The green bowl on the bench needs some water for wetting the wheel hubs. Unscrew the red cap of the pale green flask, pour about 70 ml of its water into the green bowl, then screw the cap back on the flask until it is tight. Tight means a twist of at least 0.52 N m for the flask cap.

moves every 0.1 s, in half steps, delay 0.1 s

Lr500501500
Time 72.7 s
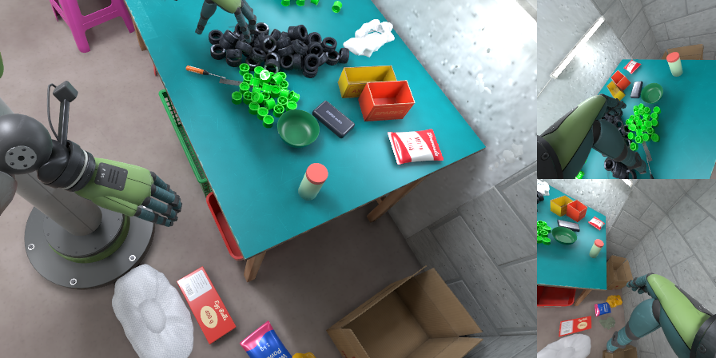C565 R462658307499600500600501494096t515488623i521606624m504606625r487607622l472604602e383644253 L493669418499600500400499506096t515512623i521394624m504394625r487393622l472396602e425651487

L505506494496498499500t500496501i500505501m500505500r500505500l500503502
L515514484488494496500r500505500
L527522475482492494500t500496501i500505501m500505500r500505500l500503502
L532528469476488492500t500497501i500501500m500501500r500504500l500503502
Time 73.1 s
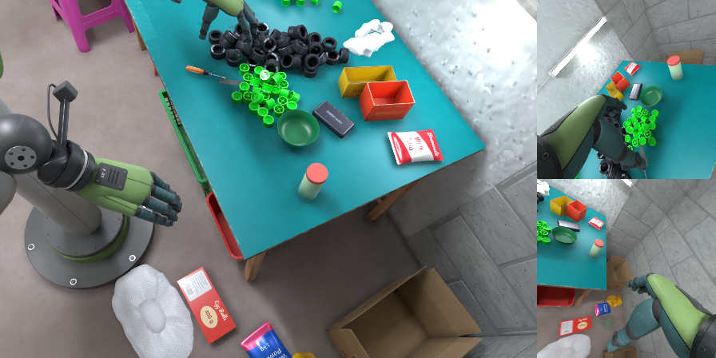C565 R462658307499600500600501494096t515488623i521606624m504606625r487607622l472604602e383644253 L495671415501600495400501503095t515508624i521399625m504398625r488398622l472398604e425653486

L535532464473486489500t500489502i500505501m500502500
L538536461470486490500t500497500i500502500m500503500
L538536461469486488500t500493501i500504501
L537536462469486488500t500484501i500509501m500506500
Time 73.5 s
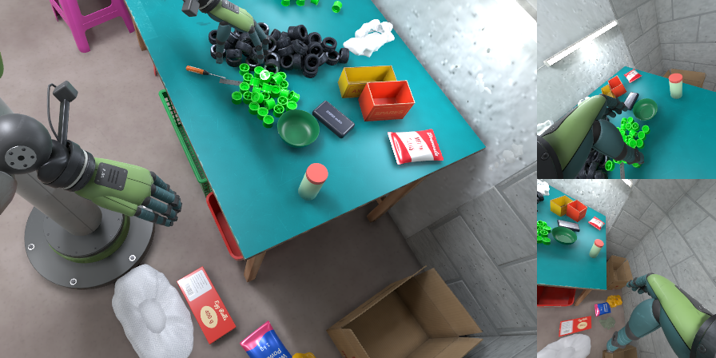C565 R462658307499600500600501494096t515488623i521606624m504606625r487607622l472604602e383644253 L503678407510596475401508492084t515501625i521403626m504401625r488401622l472401605e424663481

L537534462469484488500t500503499i500499499m500501500
L537534462469484488500i500496499m500499500
L537536462469484488500
L535536464470486490500
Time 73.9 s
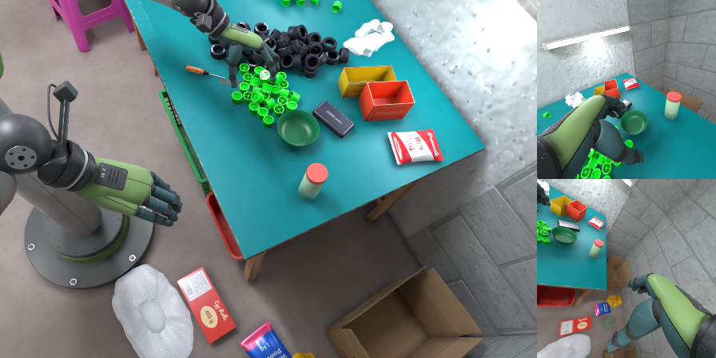C565 R462658307499600500600501494096t515488623i521606624m504606625r487607622l472604602e383644253 L511685397522586455403513478084t515502625i521403626m504403625r488401622l472401605e420677471

L535536464470486490500
L534534463470484487500
L535536461470484487500
L535538461469484488500
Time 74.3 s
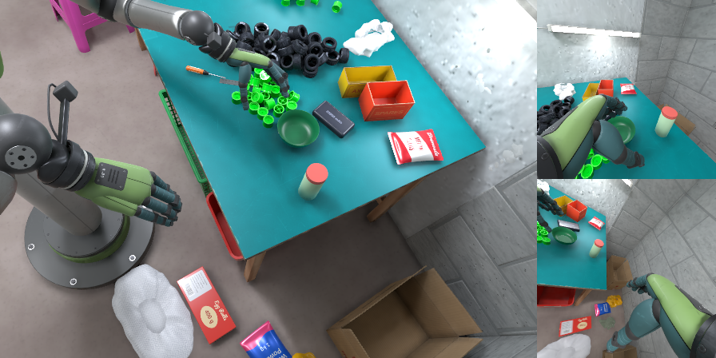C565 R462658307499600500600501494096t515488623i521606624m504606625r487607622l472604602e383644253 L520693388534572439408514464088t515504624i521402625m504402625r488401622l472401605e415689458

L535536464470484490500
L537536462470484490500
L538538461469484488500
L536538460469486488500
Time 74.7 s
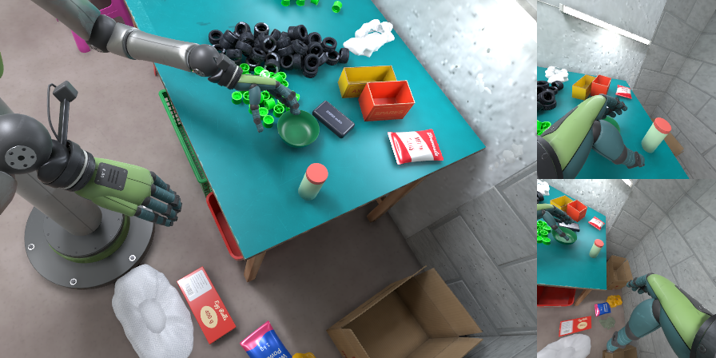C565 R462658307499600500600501494096t515488623i521606624m504606625r487607622l472604602e383644253 L528700380547553430414511451088t515504624i521402625m504402625r488401622l472401605e411699440

L536538460470486490500
L539538459470484490500
L536538460472484491500
L531536463475486490500
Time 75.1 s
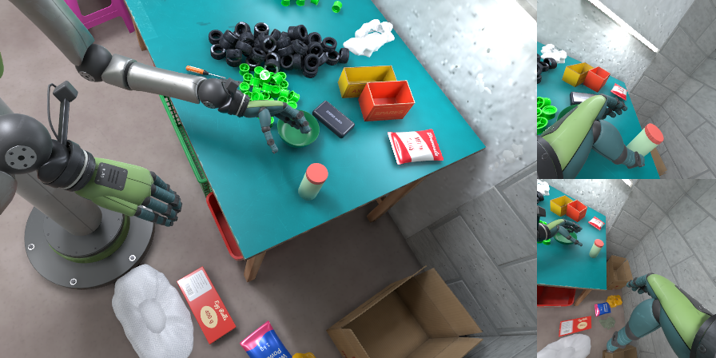C565 R462658307499600500600501494096t515488623i521606624m504606625r487607622l472604602e383644253 L537708370558532425420505440088t515504624i521402625m504402625r488401622l472401605e409703418

L526528470479490491500
L521522476485492493500
L514512485491494498500
L505506494
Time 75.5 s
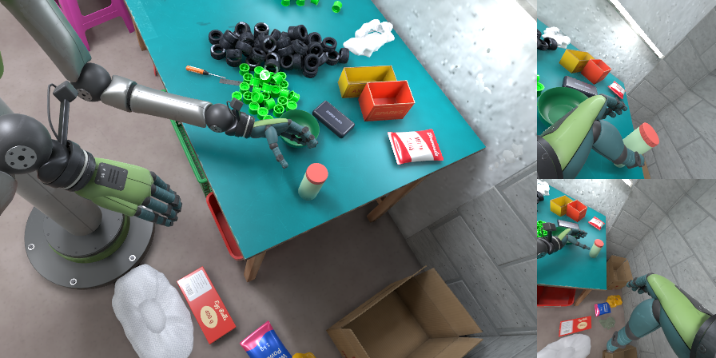C565 R462658307499600500600501494096t515488623i521606624m504606625r487607622l472604602e383644253 L542713364565518426425501434088t515504624i521402625m504402625r488401622l472401605e410701401

hold
hold
L501500498500500500500
L513504487498504499500
L526510472495508496500
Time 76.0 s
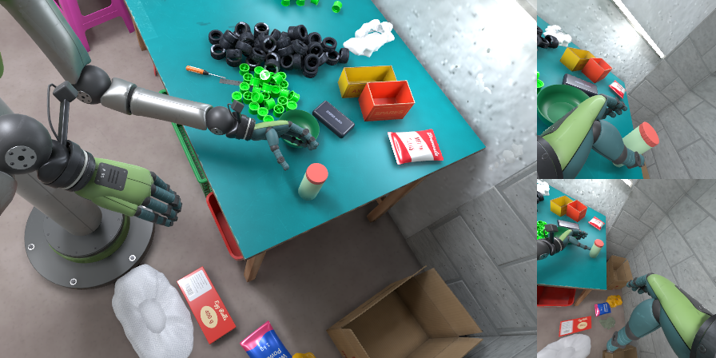C565 R462658307499600500600501494096t515488623i521606624m504606625r487607622l472604602e383644253 L543713363565518426425500434088t515504624i521402625m504402625r488401622l472401605e411701399

L536516460495512496500
L539522452495514496500
L539526452497510498500
L538532454498504499500t500498500i500502500m500502500r500502500
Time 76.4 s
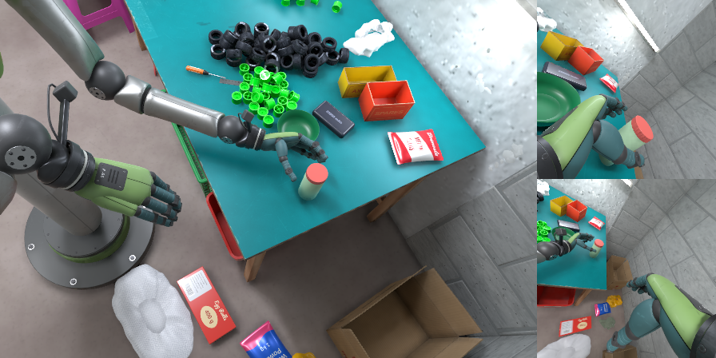C565 R462658307499600500600501494096t515488623i521606624m504606625r487607622l472604602e383644253 L549716355559513420420500440088t515504624i521402625m504402625r488401622l472401605e422697401

L534534456t500494501l501502501e561452454
L529532459t500498500m500502500r500502500l501500500e563444455
L522528464t500498500i500501500r500503500l500503502
L515520474t500487501i500507501m500504500r500503500
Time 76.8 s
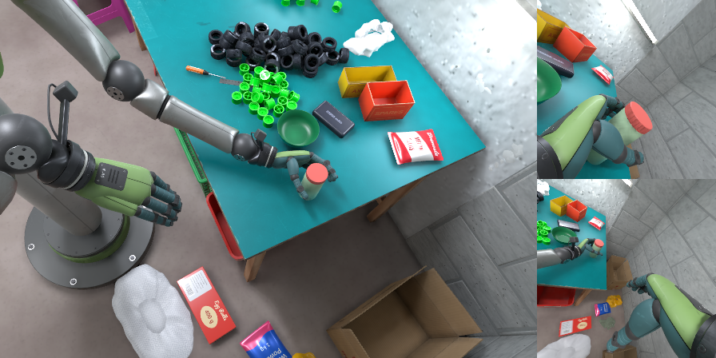C565 R462658307499600500600501494096t515488623i521606624m504606625r487607622l472604602e383644253 L557723345558512419419500442082t515501625i521404626m504404625r488403622l472402606e436686393

L507512488t500499500i500502500m500502500l500501500
Lt500494500i500503500m500502500l500501501
Lt500506499i500499499
Ll500502501
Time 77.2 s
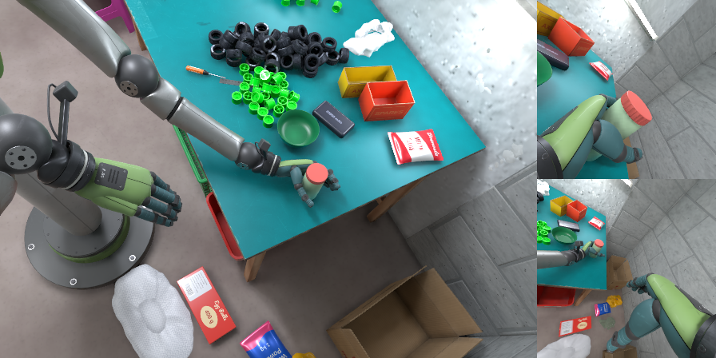C565 R462658307499600500600501494096t515488623i521606624m504606625r487607622l472604602e383644253 L559726342558512419419500442074t515496625i521407626m504406625r488406622l472404606e445678390

Ll500501500
hold
Lt500495500i500506500m500505500r500505500l500511502
Lt500495500
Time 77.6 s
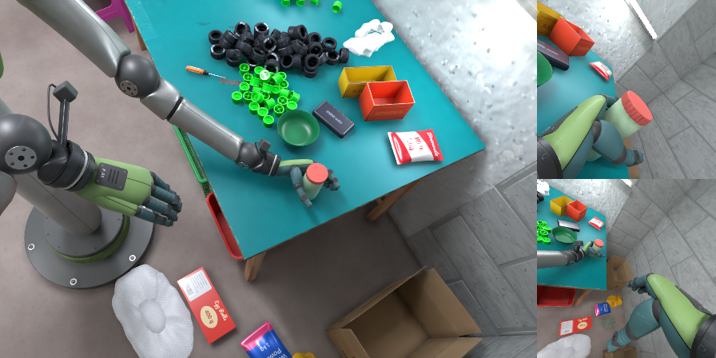C565 R462658307499600500600501494096t515488623i521606624m504606625r487607622l472604602e383644253 L559726342558512419419500442078t515500624i521407625m504407625r488406622l472406607e445678390

Lt500495500i500506500m500505500r500505500l500510502
Lt500496500i500506500m500505500r500505500l500506500
Lt500496500i500506500m500505500r500505500l500505500
Lt500496500i500506500m500505500r500505500l500505500
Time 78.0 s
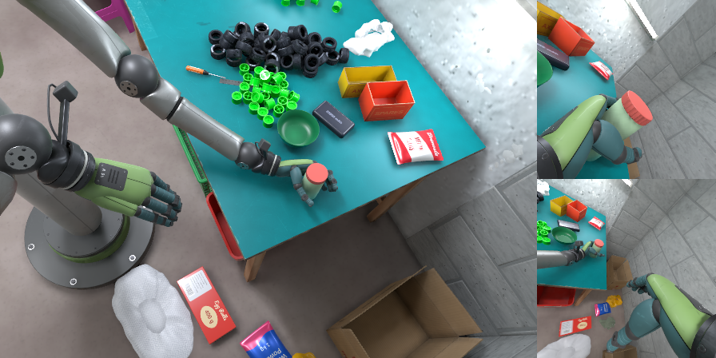C565 R462658307499600500600501494096t515488623i521606624m504606625r487607622l472604602e383644253 L559726342558512419419500442064t515493624i521416625m504414625r488413622l472419609e445678390

Lt500496500i500505500m500505500r500505500l500505500
Lt500495500i500505500m500505500r500505500l501505500
Lt500495500i500505500m500505500r500505500l501505500
Lt500495500i500505500m500505500r500505500l500505500
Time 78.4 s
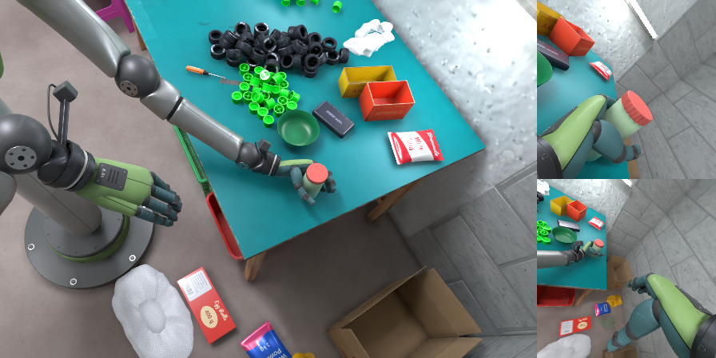C565 R462658307499600500600501494096t515488623i521606624m504606625r487607622l472604602e383644253 L559726342558512419419500442052t515488624i521422625m504420625r488419622l472425609e445678390

Lt500496500i500505500m500505500r500505500l500501500
Lt500495500i500504500m500505500r500505500l500499500
Lt500495500i500504500m500505500r500505500l500498500
Lt500495500i500504500m500505500r500505500
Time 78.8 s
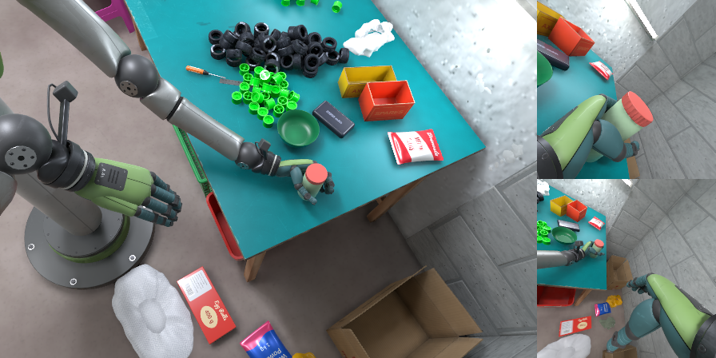C565 R462658307499600500600501494096t515488623i521606624m504606625r487607622l472604602e383644253 L559726342558512419419500442041t515483624i521428625m504426625r488425622l473427609e445678390

Lt500495500i500504500m500505500r500505500
Lt500495500i500504500m500505500r500505500
Lt499500500i500504500m500505500r500505500
Li500504500m500505500r500505500
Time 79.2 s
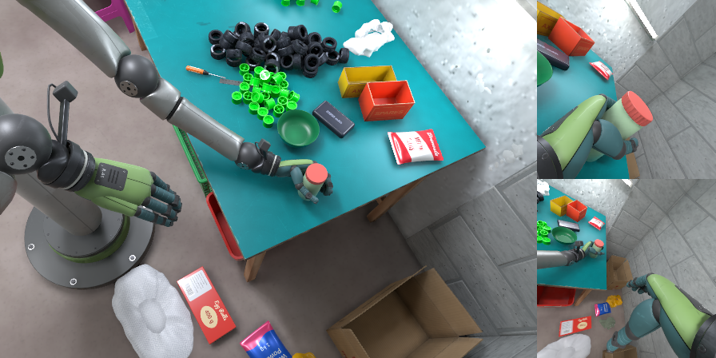C565 R462658307499600500600501494096t515488623i521606624m504606625r487607622l472604602e383644253 L559726342558512419419500442030t515477625i521433625m504432625r488432622l472427609e444678390

Lt500502500i500504500m500505500r500505500
Li500499500m500505500r500505500
Lm500505500r500505500
Lm500505500r500505500
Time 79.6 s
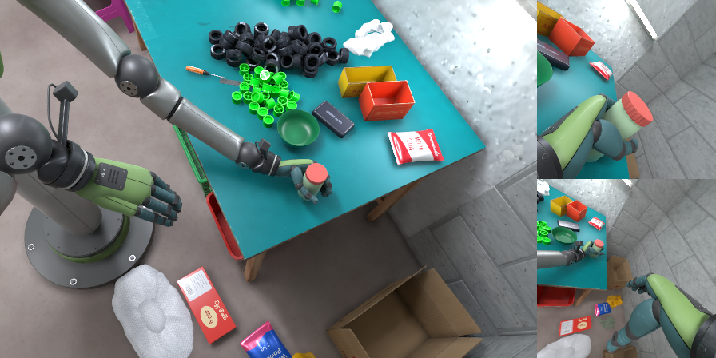C565 R462658307499600500600501494096t515488623i521606624m504606625r487607622l472604602e383644253 L559726342558512419419500442028t515480625i521435625m504438625r488438622l472427609e445678390

Lm500505500r500505500
Lm500505500r500505500
Lm500505500r500505500
Lm500505500r500505500
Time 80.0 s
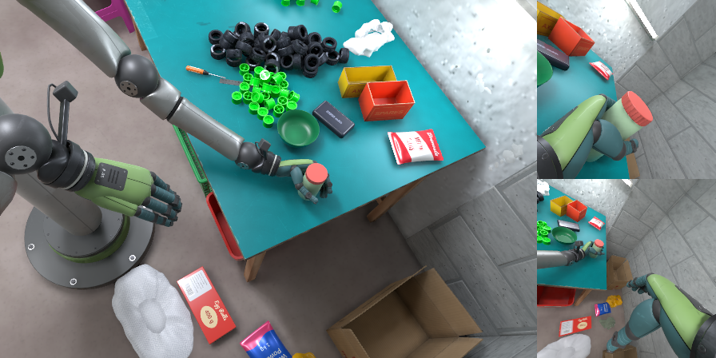C565 R462658307499600500600501494096t515488623i521606624m504606625r487607622l472604602e383644253 L559726342558512419419500442025t515479625i521434625m504445626r488444622l472427609e444678390

Lt500490498i500504499m500501499r500501499
Lt502474493i500512497m500504497l500501500
Lt504461486i499518494m500507495l500502500
Lt504466485i499517493m500508495r501506498
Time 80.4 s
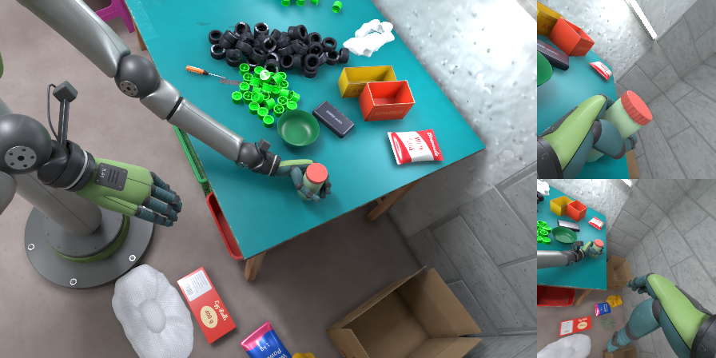C565 R462658307499600500600501494096t515488623i521606624m504606625r487607622l472604602e383644253 L559726342558512419419500442011t516470622i521439624m504449624r488444621l472427609e444678390

Lt503471488m500505497r501508497l500503500
Lt502474490i500513496m500502500l501504500
Li500511497m501500500
Lt501473489l501503500
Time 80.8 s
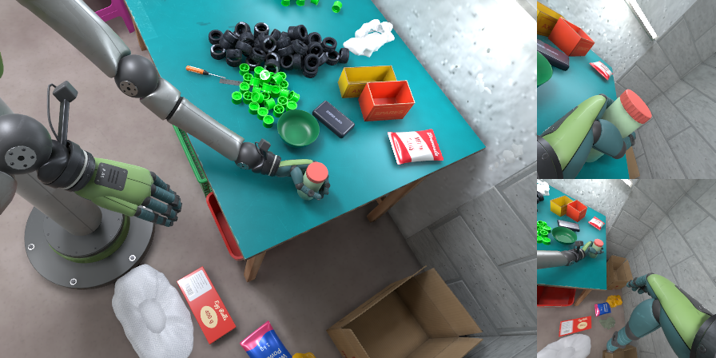C565 R462658307499600500600501494096t515488623i521606624m504606625r487607622l472604602e383644253 L559726342558512419419500442004t517467621i520442622m504453621r488447620l472430609e444678390

hold
R500502503500504500500t500505501i500495501m500494500r500495500l500496502 L498492499
R500506507500510500500t500511501i500489501m500489500r500489500l500492504 L494474498
R499510512500514500500t500508501i500491501m500488500r500488500l500492504 L490456497
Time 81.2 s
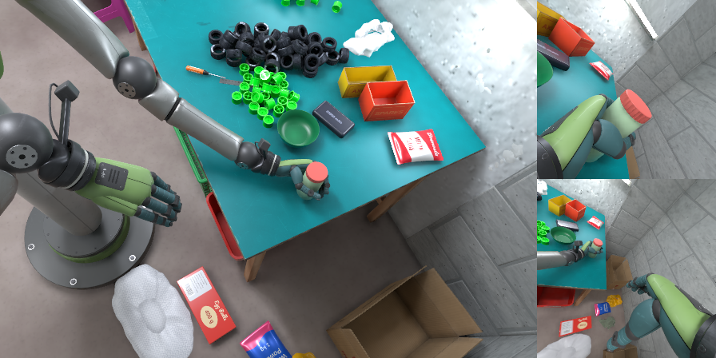C565 R463658307499600500600501491096t515491624i521602625m504603625r488604622l472602604e384644253 L558725342558513419419500442005t517467621i520442622m505453621r488447620l473430609e443680390

R498512516500520500500t500506500m500495500r500495500 L472444496500504500500
R498516519500528500500t500502500r500496500l501497502 L455440493501508498500
R496518525500532500500t500514501i500493501m500497500 L429452488500514497500
R496520525500534500500t500503500i500497500m500497500 L412470483500518497500
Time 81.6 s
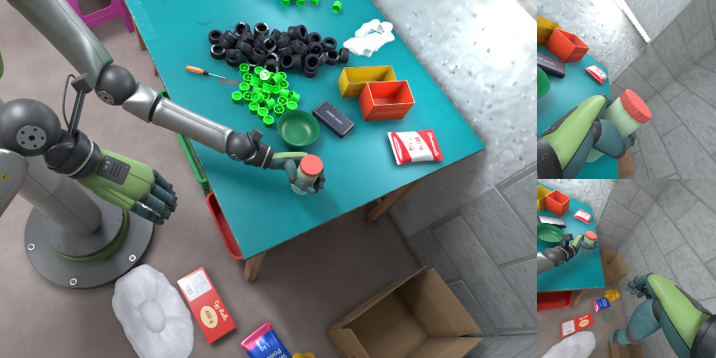C565 R462661311499600500597501474081t515499624i521595626m504595625r488594622l472595607e387645256 L551714340554513417416500445005t517467621i520442622m505453621r488447620l473430609e429691393

R498520526498536499500t500510500i500496500m500497500 L402488480498522499500t500473489m500501500
R498522526498536499500t500495499i500501499e530498530 L401492481500524497500
R498522526500536500500e530484526 L398498482500526497500
R497520523500536500500e529478525 L401498481500526497500
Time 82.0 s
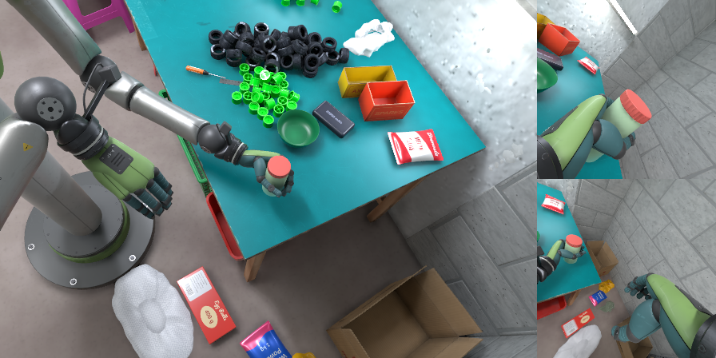C565 R461666317500600500586500449071t515505625i521591626m504592625r488593622l473593608e393647263 L529712336541512409409501459005t516467621i520442622m505452621r488447620l473430609e415701407

R497520523500536500500e531480529 L402498480501524498500
R499520524500536500500e531480532 L401496481501524498500
R499520524500536500500e531474532 L402496483500526497500
R498520526502536501500e532458527 L404498484500526497500
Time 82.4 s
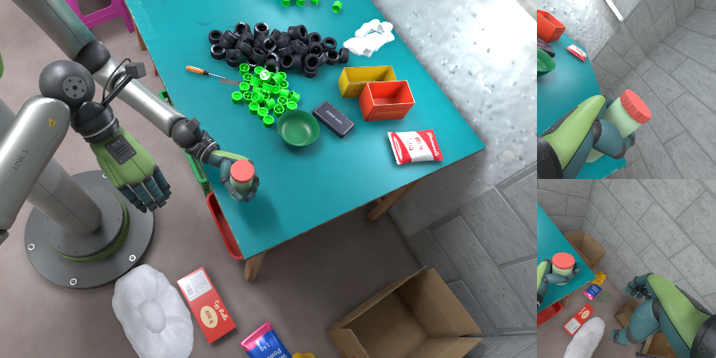C565 R461670322500600500569500427076t515501624i521592625m504592625r488593622l473593608e399643269 L506712332524512404403501476005t516467621i520442622m505452621r488447620l473430609e406703423

R498520526502536501500e532444527 L402498483500524497500
R497520523500536500500e531444532 L403498481500524497500
R497520523500536500500e530450536 L403498481501524498500
R499520524500536500500e527458541 L405498482501524498500t500473490i500511497l501503499
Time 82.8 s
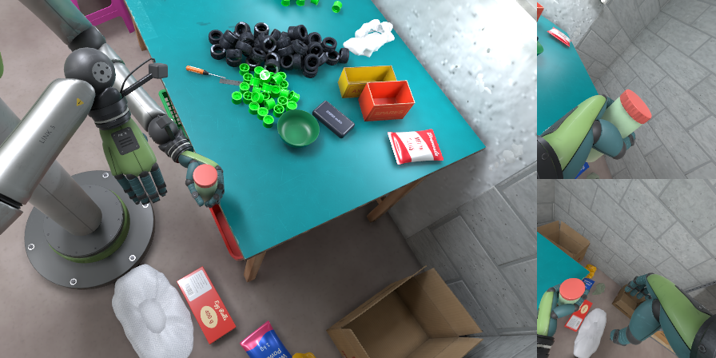C565 R461675327500600500546500411076t515501624i521592625m504592625r488593622l473593608e406633275 L483712327507511401400502494005t516467621i520442622m505452621r488447620l473430609e401703435

R497518523500534500500e522470540 L412498483500522497500
R497518520500530500500e519478537 L421498485500520497500
R498514516500522500500e515484529 L434498487501516498500
R499510514500516500500e510490523 L453500492500512500500
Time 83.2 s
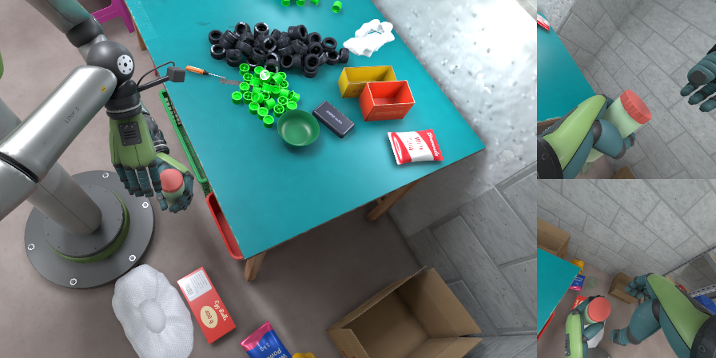C565 R460679332500600500524500403076t515501624i521592625m504592625r488593622l473593608e411625284 L464711324492511401400503509006t516467621i521441622m505452621r488447620l473431608e398701443

R500506507500510500500e505496514 L474498495500508500500
hold
R500500500
hold
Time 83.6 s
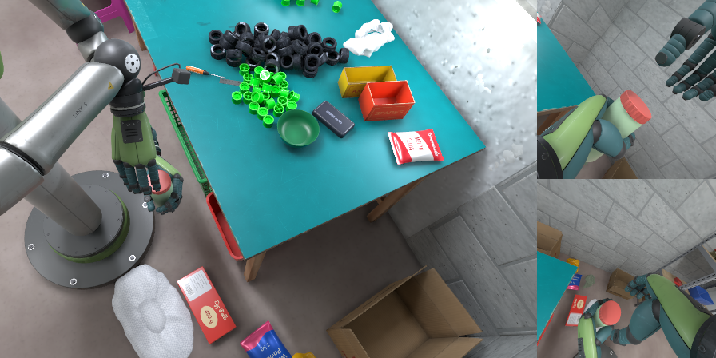C565 R460680333500600500518499402076t515501624i521592625m504592625r488593622l473593608e412624287 L459711323487511401401503513005t516467621i521441622m505452621r488447620l473431608e398700445

hold
hold
R503520500
R505542496t500502500i500499500r500498500l499500500
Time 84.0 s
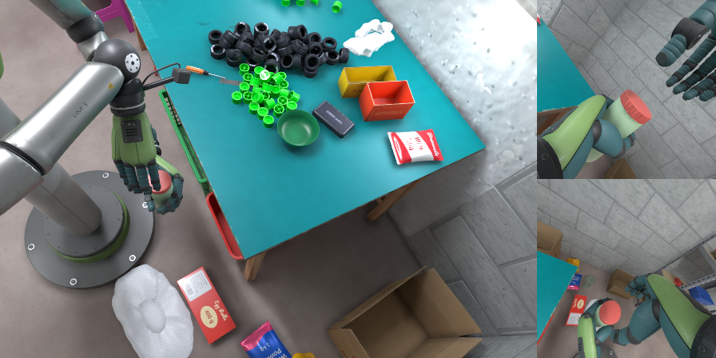C565 R460680334501600500518500402076t515501624i521592625m504592625r488593622l473593608e412624287 L459711323487511401401503513005t516467621i521441622m505452621r488447620l473431608e398700445

R505552496i500498500m500498500 L501500498500500500500
R505556496t500504500i500497500m500497500r500498500l500498501
R504548498t500506501m500499500r500497500
R500536500t500514500i500493500m500497499 L500498500500500500500
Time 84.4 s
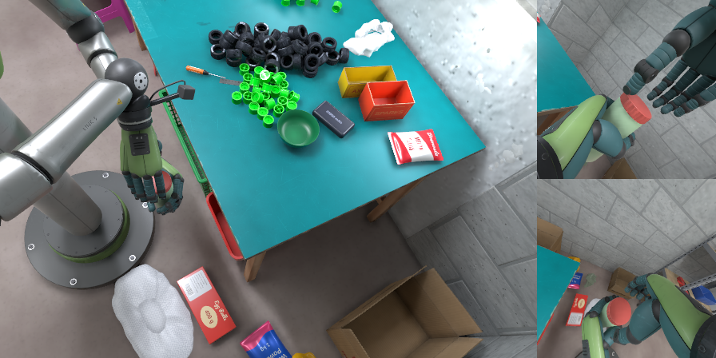C565 R461692333500600500518500402071t515504624i521590625m504590625r488591622l473590609e412630288 L459711323487511401401503513005t516467621i521441622m505452621r488447620l473431608e398700445

R500518500t500501500i500498500m500498500
R500506500
Ri500502500
Rt500503500i500496500m500497500r500497500l500498500 Lt500473490i500511497m499500500r501505498l499502500
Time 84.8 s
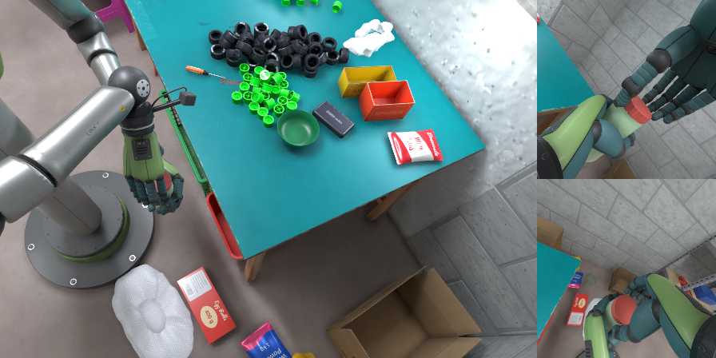C565 R461695333500600500518500402065t515508624i521587625m504588625r488589622l473590609e412633288 L459711323487510401401503513005t516467621i521441622m505452621r488447620l473431608e398700445

Rt500505500i500494500m500495500r500495500l500496500
Rt500505500m500495500r500495500l500496500
Rt500504500i500495500m500495500r500495500l499495500
Rt500504500i500495500m500495500r500495500l500495500
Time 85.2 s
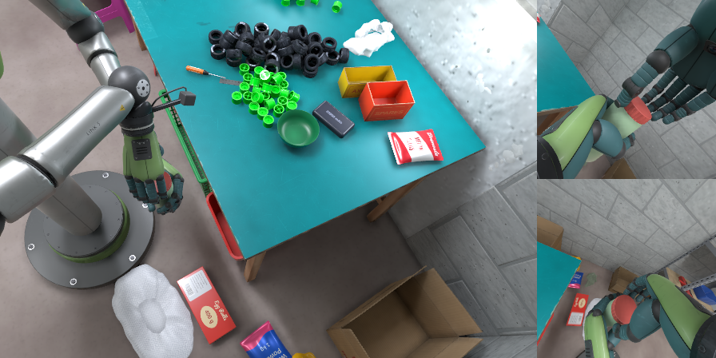C565 R461695333500600500518500402056t515512624i521581625m504583625r488584622l473585609e412633288 L459711323487510401401503513006t515468621i521441623m504452622r488448620l472431608e398700445

Rt500504500i500495500m500495500r500495500l500495500
Rt500504500i500501500m500495500r500495500l500495500
Rt500499500i500499500m499500500r500495500l500495500
Rt501515498i500492499m500497499r500495500
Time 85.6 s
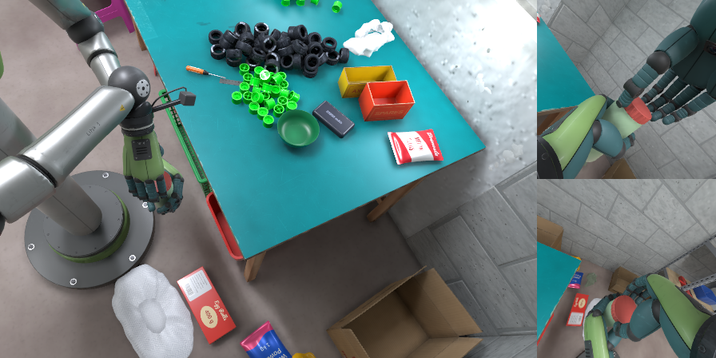C565 R461695333500600500518500402050t515514624i521579625m504579626r488578622l473579609e412633288 L459711323487510401401503513006t515468621i521441623m504452622r488448620l472431608e398700445

Rt502530493i500483497m500492498
Rt503541487i499478495m501488497
Rt503539488
Rt503539487i499475495m501485497r500498500l500497500
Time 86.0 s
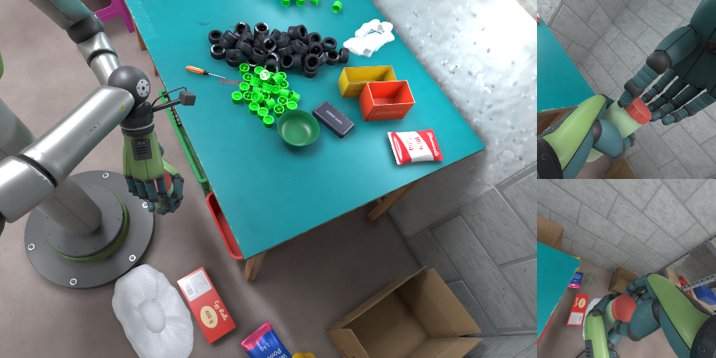C565 R461695333500600500518500402046t516518624i521578625m504579625r488574622l473576609e412633288 L459711323487510401401503513006t515468621i521441623m504452622r488448620l472431608e398700445

hold
Rr500498500
R500500500502496501500i499475494
R500500500502484501500 Lt501473490i499510497r500504498l500503500
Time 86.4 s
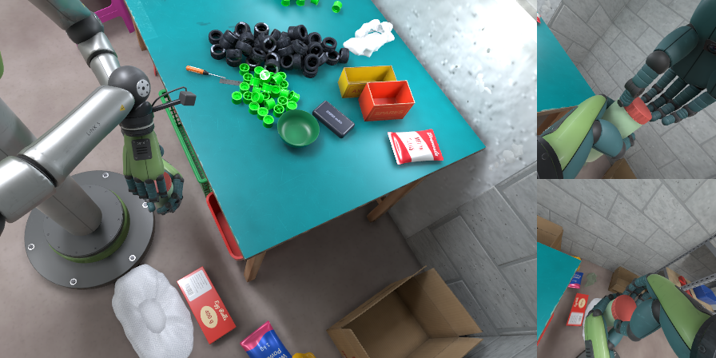C565 R461695333500600500518500402046t516518624i521578626m504579626r488572622l473573609e412633288 L459711323487511401401503513006t515468621i521441623m504452622r488448620l472431608e398700445

R500500500500470500500e490508480
R499500502500464500500e487518475
R500500500500462500500
R500500500500462500500t497539487
